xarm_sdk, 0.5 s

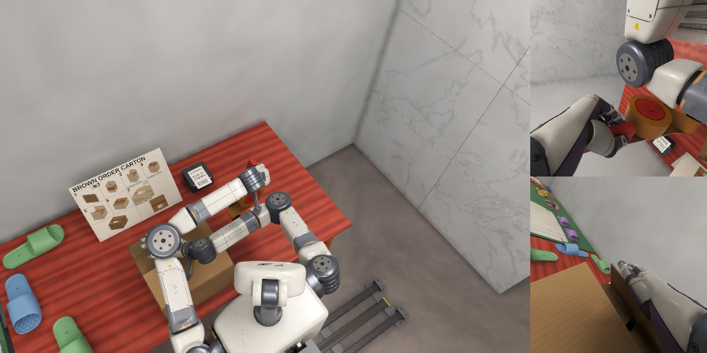R 513 160 273, 31 25 -92, 71 58 40, 29, tips 55 104 74, 27 143 97, 5 153 102, -18 145 97, -39 120 88. L 506 -223 485, 65 19 -74, 9 94 32, 16, tips 15 -30 124, 20 -61 126, 3 -60 125, -13 -59 122, -28 -57 109. Base. Camera -188 193 1724, 46 -32 -83, -55 -83 2
right.set_servo_cartesian([512.6, 160.2, 273.2, 156.4, 0.2, 128.9])
right.set_gripper_position(260)
right.move_thumb(55.4, 103.9, 74.5)
right.move_index(26.7, 143.4, 97.2)
right.move_middle(4.6, 153.2, 101.8)
right.move_ring(-17.6, 145.0, 97.4)
right.move_little(-39.2, 120.4, 88.4)
left.set_servo_cartesian([505.8, -222.6, 485.4, 156.6, 36.4, 160.1])
left.set_gripper_position(141)
left.move_thumb(14.6, -29.8, 124.2)
left.move_index(19.5, -61.1, 125.5)
left.move_middle(3.4, -60.2, 125.3)
left.move_ring(-12.5, -58.9, 121.7)
left.move_little(-28.3, -56.8, 108.9)
base.move(0.0, 0.0, 0.0)

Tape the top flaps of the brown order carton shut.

right.set_servo_cartesian([492.6, 158.9, 196.0, 156.0, -0.2, 128.7])
right.set_gripper_position(262)
right.move_thumb(55.5, 103.9, 74.4)
right.move_index(26.8, 143.3, 96.0)
right.move_middle(4.6, 152.5, 102.4)
right.move_ring(-17.6, 145.1, 97.3)
right.move_little(-39.5, 122.6, 85.5)
left.set_servo_cartesian([505.9, -214.0, 357.0, 145.2, 33.4, 154.1])
left.set_gripper_position(3)
left.move_thumb(11.5, -61.8, 110.2)
left.move_index(19.7, -41.9, 117.6)
left.move_middle(3.8, -53.1, 123.0)
left.move_ring(-12.0, -55.0, 120.4)
left.move_little(-26.3, -54.6, 108.3)
base.move(0.0, -0.1, 0.0)
